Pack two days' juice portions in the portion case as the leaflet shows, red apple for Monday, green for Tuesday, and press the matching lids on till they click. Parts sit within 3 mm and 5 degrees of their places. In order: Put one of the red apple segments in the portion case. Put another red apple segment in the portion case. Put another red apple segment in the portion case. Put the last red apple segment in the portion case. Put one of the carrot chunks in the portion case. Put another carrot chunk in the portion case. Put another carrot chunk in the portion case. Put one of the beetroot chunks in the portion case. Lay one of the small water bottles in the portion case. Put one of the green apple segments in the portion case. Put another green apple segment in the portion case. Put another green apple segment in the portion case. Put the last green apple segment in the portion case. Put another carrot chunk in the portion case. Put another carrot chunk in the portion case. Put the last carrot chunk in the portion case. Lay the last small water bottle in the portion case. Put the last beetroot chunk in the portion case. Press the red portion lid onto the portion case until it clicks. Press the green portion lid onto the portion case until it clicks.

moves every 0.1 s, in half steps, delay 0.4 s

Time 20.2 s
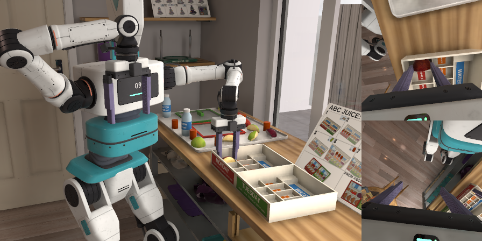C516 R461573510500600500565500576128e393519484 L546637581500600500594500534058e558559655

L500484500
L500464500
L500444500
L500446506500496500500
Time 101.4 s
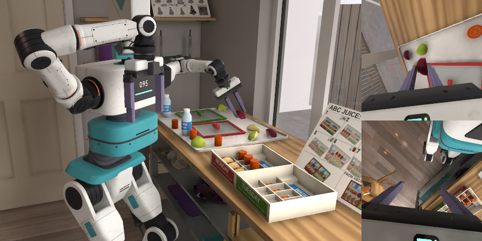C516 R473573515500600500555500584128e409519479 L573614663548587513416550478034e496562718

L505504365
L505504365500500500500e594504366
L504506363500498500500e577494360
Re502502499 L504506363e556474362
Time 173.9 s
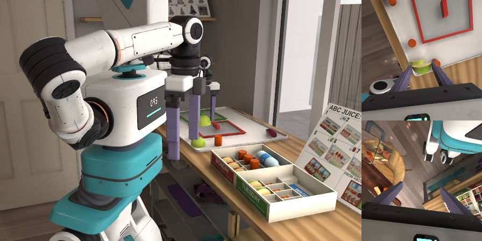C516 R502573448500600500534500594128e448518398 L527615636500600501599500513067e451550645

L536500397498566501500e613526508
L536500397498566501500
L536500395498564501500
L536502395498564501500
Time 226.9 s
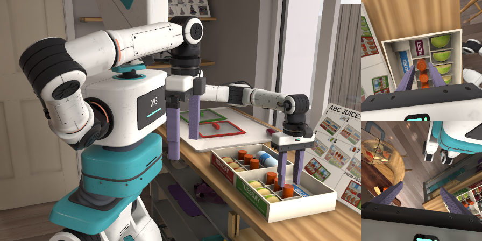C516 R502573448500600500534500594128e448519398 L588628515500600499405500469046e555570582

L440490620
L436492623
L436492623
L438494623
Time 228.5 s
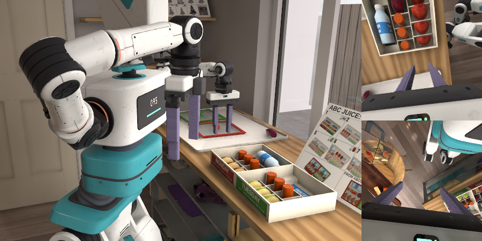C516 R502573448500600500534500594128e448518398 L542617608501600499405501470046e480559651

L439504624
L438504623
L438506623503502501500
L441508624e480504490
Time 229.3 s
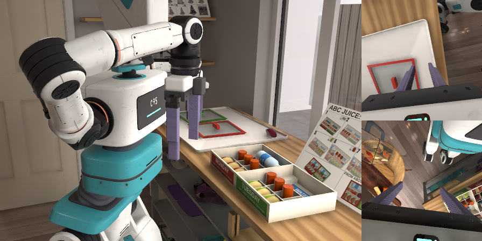C516 R502573448500600500534500594128e448519398 L514619663500600499404500471046e442559643

L455518598e533504516
L469518570
L485516541
L496510520
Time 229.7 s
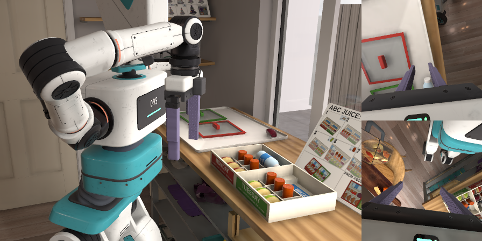C516 R502573448500600500534500594128e448519398 L502621686501600499404500472046e443560643

L501506508
hold
hold
L502500499
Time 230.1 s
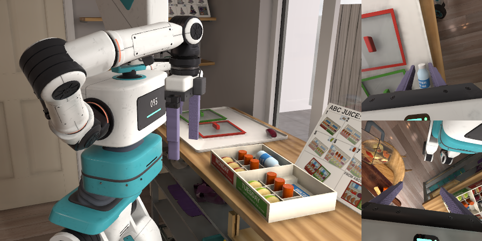C516 R502573448500600500534500594128e448519398 L493625705500600499404500472046e448561645

hold
L500502500
L499512504500502500500
L500524506
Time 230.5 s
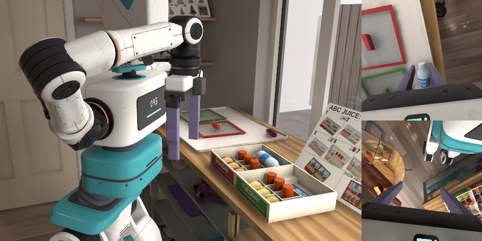C516 R502573448500600500534500594128e448519398 L493626706500600500404500472046e449562646

L501538504
L501544502
L500542500
L500536500
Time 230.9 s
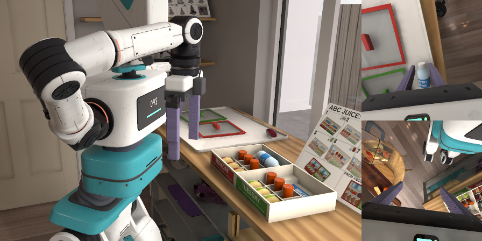C516 R502573448500600500534500594128e448519398 L493627707500600500404500472046e449562646

L500524500
L500514500
hold
hold
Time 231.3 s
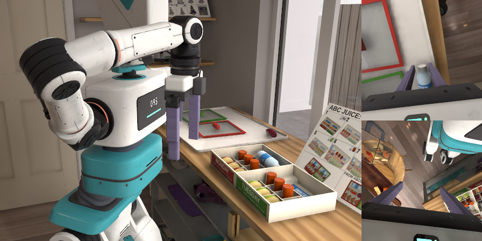C516 R502573448500600500534500594128e448519398 L493637707500600500404500473046e449566646

hold
L500500500500500500460
L500500500500500500460
L500500500500500500460
L500500500500500500463
hold
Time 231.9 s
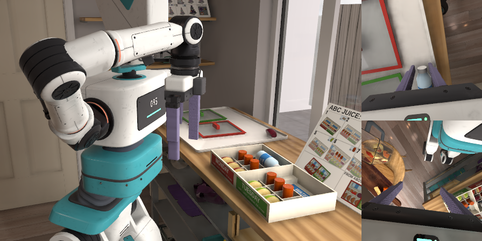C516 R502573448500600500534500594128e448519398 L493639707500600500404500473046e449567646

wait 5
L500494500
L500484500
L500462500e497490499
L500442500e498480501
L500428500e499470498
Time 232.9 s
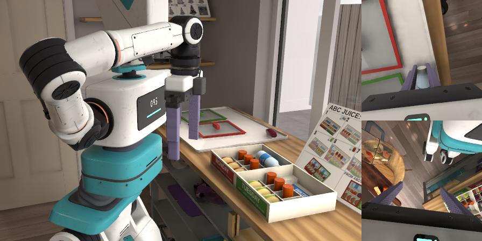C516 R502573448500600500534500594128e448519398 L493639707500600500404500473030e449567646

L500420500e502466499
L500424500
L500434500
L500456500
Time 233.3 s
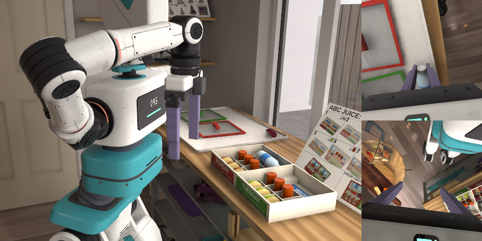C516 R502573448500600500534500594128e448518398 L493632707500600500404500473030e449564646

L500478500
L500492500
hold
hold
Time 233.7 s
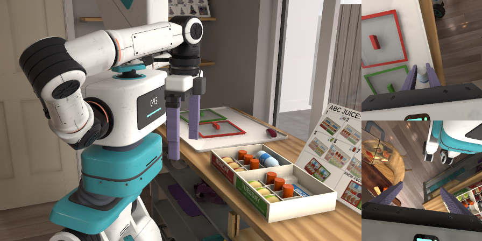C516 R502573448500600500534500594128e448518398 L493616707500600500404500473030e450557646

B501500499
B510500490
B524500477
L508498497503502501500 B535499467
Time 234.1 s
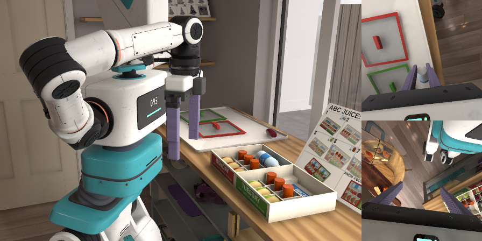C516 R502573448500600500534500594128e448518398 L493613707500600500404500473030e451556646

B535499467
B525499477
hold
L491498505
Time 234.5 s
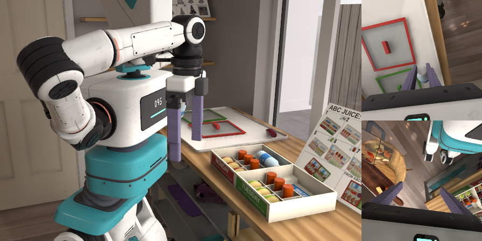C516 R504572445500600500537500593128e448518397 L503613704501600499403501476030e459556644

hold
L500498500
hold
hold
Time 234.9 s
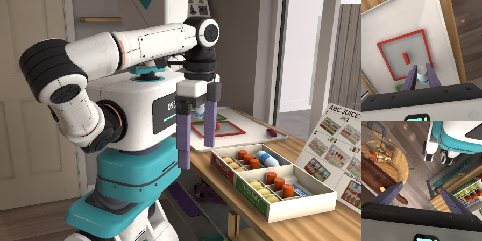C516 R510573436500600500544500590128e449519392 L527613694500600500401500484030e478555638

hold
L502490493500500500500
L507476483
L519448462496500499500
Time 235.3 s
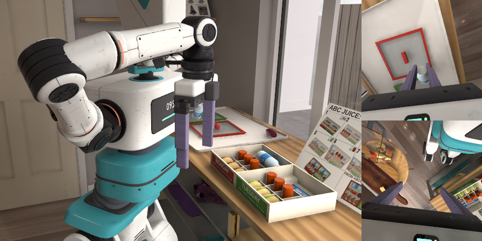C516 R509573437500600500544500590128e449519393 L525613695500600500401500483030e477556639

L529426437491498499500
L540424412489498498500e495460491
L547432395486498496500e495462491
L548452388484498497500e496476493
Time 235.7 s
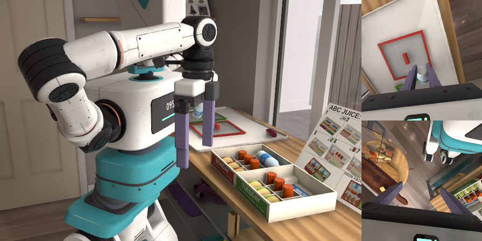C516 R509573437500600500544500590128e449518393 L527609693500600499401500483030e476554638

L550474388484498497500e500498500
L550488388482496496500e501506502
L552492387482496496500
L552492387484498495500
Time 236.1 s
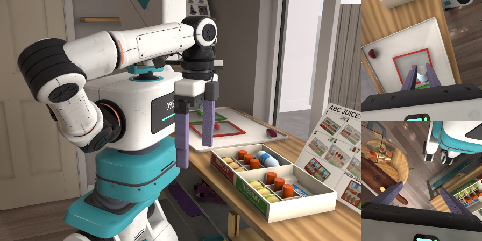C516 R509573437500600500544500590128e449518393 L534595676502600492402500482030e475547637

L554494386484498495500
L552494387484498495500
L553494389484496497500
L552494387484496497500
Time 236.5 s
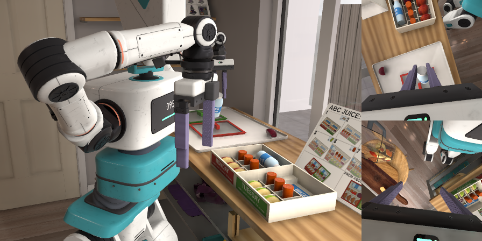C516 R509573437500600500544500590128e449518393 L545591651504598480402500479030e476546637

L554496386484498495500
L552496387483498493500
L553496389484496495500
L555498388484496495500e551512508
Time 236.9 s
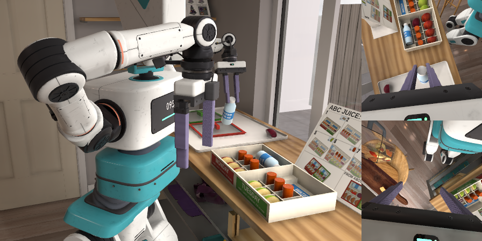C516 R509573437500600500544500590128e449518393 L558590623507594467403500477030e480547638

L554498386484498495500e558518508
L554498386484498495500
L555498388484496495500
L553500389483496493500
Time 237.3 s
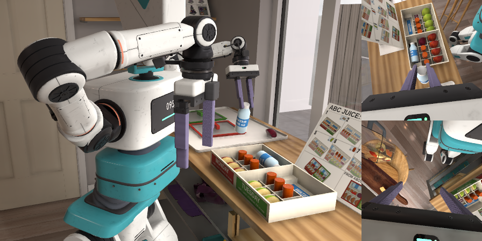C516 R509573437500600500544500590128e449518393 L569589598511590457403500475030e489548640

L555500388483496493500
L554500386484498495500
L555500388484498495500
L555502388483496493500
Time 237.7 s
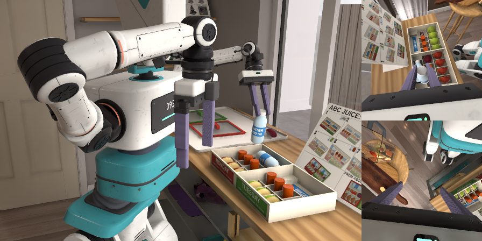C516 R509573437500600500544500590128e449518393 L580589573514584447404500474030e503551641

L555502388485496493500
L553506389485496494500
L552508393484496495500
L544510411485498494500
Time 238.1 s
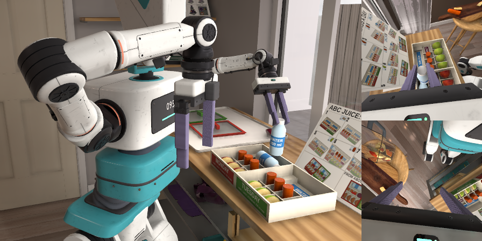C516 R509573437500600500544500590128e449518393 L591590549518576438404499472030e521556638

L534514431490498495500
L522516459492498496500
L511516482
L504510494
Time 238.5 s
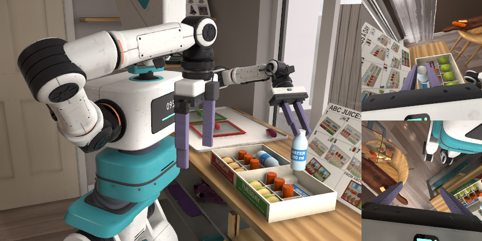C516 R509573436500600500544500590128e449518393 L602592525521569430405499470030e539565629

L501504497
L500500500
hold
hold
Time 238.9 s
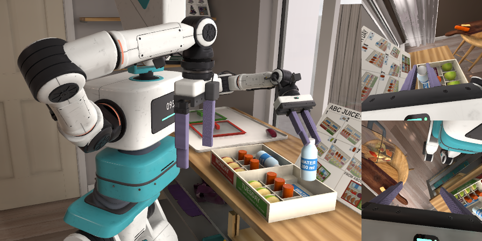C516 R509573437500600500544500590128e449518393 L606596517523565428405500469030e545569624

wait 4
L498498501
hold
hold
hold
L501516497503500501500
L502536493510498503500
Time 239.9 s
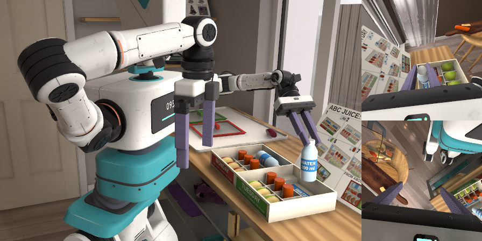C516 R509573437500600500544500590128e449518393 L606596517523565428405500469030e545569624

L504560488519498506500
L506576485526500508500e543518458
L506584481531500511500e551520445
L506582479536500511500e556522430
L503584484541500514500e556522422
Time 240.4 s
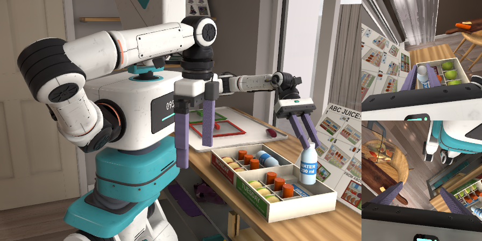C516 R509573437500600500544500590128e449518393 L606599517523567429405500469030e547570623

L504608492546500518500e553520414
L503610497549498519500
L502602499546498518500
L499588498537500515500
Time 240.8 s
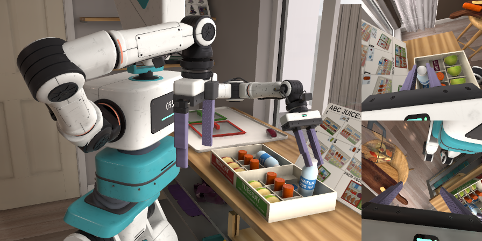C516 R508572437500600500544500590128e449518393 L607613511519582446405501469031e558574611

L498584501532500512500
L501564497522500509500
L501522496516500503500
hold
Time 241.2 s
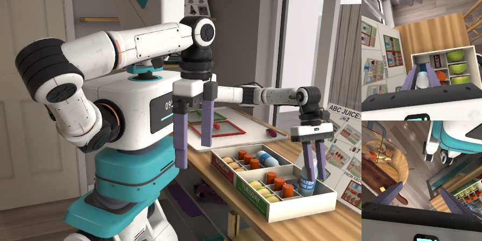C516 R508573436500600500544500590128e449518393 L609625508509596474405501469030e569575591

hold
L500500500500500500500
hold
hold
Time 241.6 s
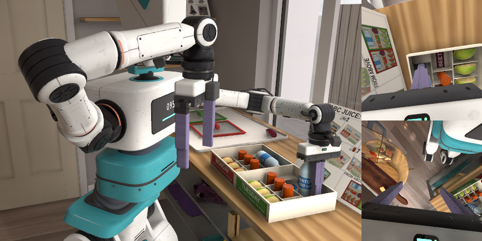C516 R509573437500600500544500590128e449519393 L609637508502600493405500469000e572577578

R500500500
hold
hold
hold
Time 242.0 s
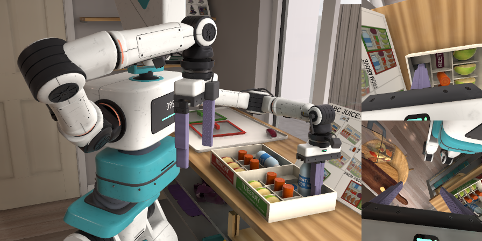C516 R509573437500600500544500590128e449518393 L608637507502600494405500469000e572577577

hold
hold
hold
hold
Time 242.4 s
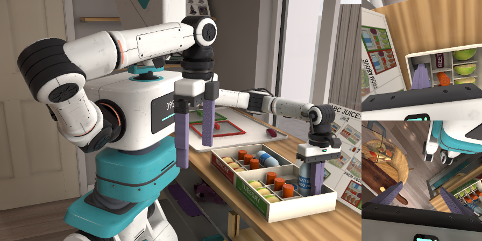C516 R509573437500600500544500590128e449518393 L608637507502600494405500469000e572577577

hold
L500492500
L500480500
L502452493
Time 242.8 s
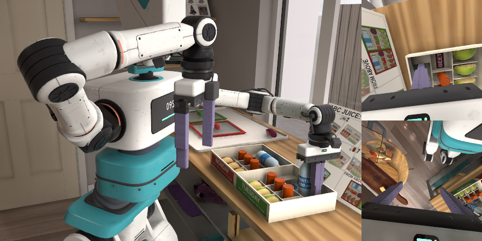C516 R509573437500600500544500590128e449518393 L608637507502600494405500469000e572577577

L504428486
L507418477
L508424474
L505448484
L502472495
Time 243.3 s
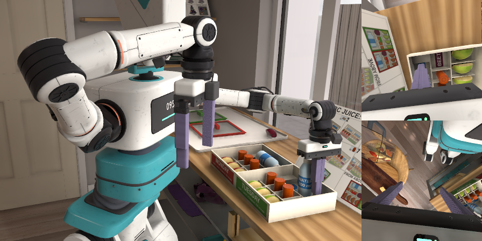C516 R509573437500600500544500590128e449518393 L609632507502600494405500469000e573575577

L500490500
hold
hold
hold
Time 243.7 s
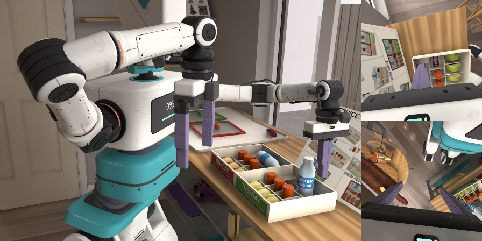C516 R509573436500600500544500590128e449518393 L610616502502600494405500469000e574567570

hold
L502502499
hold
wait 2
L500490500500500500540
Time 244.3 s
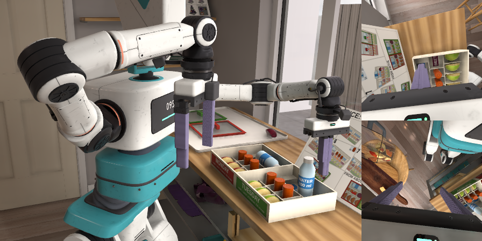C516 R509573437500600500544500590128e449518393 L610615502502600494405500469000e574567570

L500478500500500500540
L500462500500500500540
Re500500500 L499452503498500501540e501470502
L498460507490500497532e497472528
L496476518481502494500e493494560
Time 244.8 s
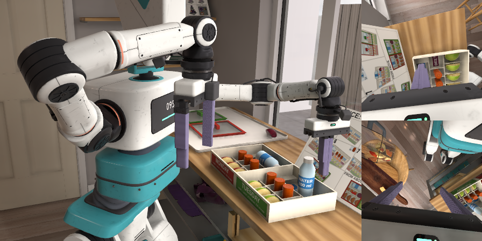C516 R509573437500600500544500590128e449518393 L610615502502600494405500469000e574566570

L492488532464502489500e479520611
L490490544451502485500
L485488556439504483500
L481490562432506481500
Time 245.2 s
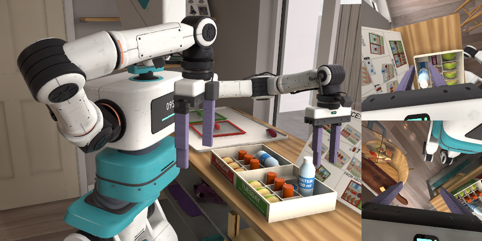C516 R509573436500600500544500590128e449518393 L610606503503600491405500469048e574561572

L479490562432506481500
L478488558435506482500
L483494550445504487500
L491500541456502490500
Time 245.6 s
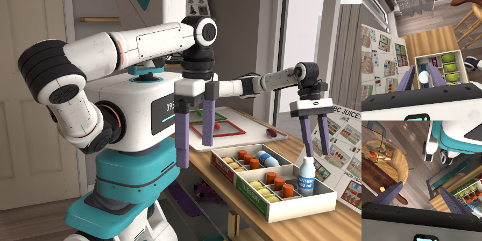C516 R509573437500600500544500590128e449519393 L608603512513589457404500471048e564568603

L495508535465502491500
L497514528474500492500
L498518520481500494500
L499514509
